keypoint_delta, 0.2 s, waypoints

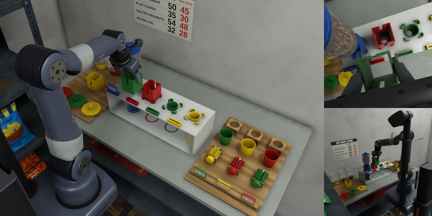R -113 763 977, 21 93 30, 82 0 -57, 59. Base. Camera 1053, 0 69 72, 100 -1 0

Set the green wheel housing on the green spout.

R551499486507501495497500501 B500500500
